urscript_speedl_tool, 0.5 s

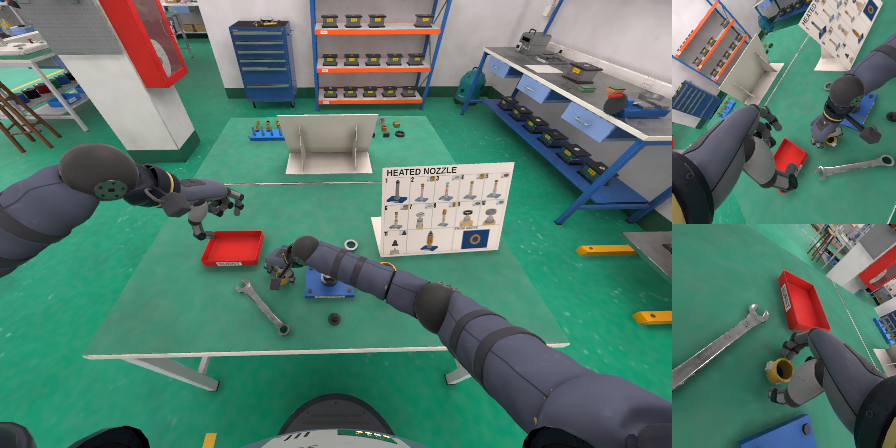R -169 661 375, -1 100 -1, -85 -1 52, 54, tips 15 12 125, 24 81 125, 6 81 125, -10 39 64, -22 39 58. L -238 376 337, 0 100 0, -49 0 -87, 38, tips 15 -10 114, 15 -83 115, 7 -44 74, -10 -40 66, -21 -39 60. Base. Head 0 48. Camera 685, 0 74 67, 100 0 0

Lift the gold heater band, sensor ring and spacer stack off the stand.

speedl(in_tool([0.000, 0.000, -0.075, 0.00, 0.01, 0.03]), a=5) # right
rq_move(109) # right
set_thumb([0.000, 0.000, 0.000]) # right
set_index([0.000, 0.000, 0.000]) # right
set_middle([0.000, 0.000, 0.000]) # right
set_ring([0.000, 0.002, 0.002]) # right
set_little([-0.001, -0.001, 0.004]) # right
speedl(in_tool([0.000, 0.000, 0.000, 0.00, 0.00, 0.00]), a=5) # left
rq_move(153) # left
set_thumb([0.000, 0.000, 0.000]) # left
set_index([0.000, 0.000, 0.000]) # left
set_middle([0.000, 0.000, 0.000]) # left
set_ring([0.000, 0.000, 0.000]) # left
set_little([0.000, 0.000, 0.000]) # left
set_base([0.000, 0.000, 0.000])
set_head([0.00, 0.00])
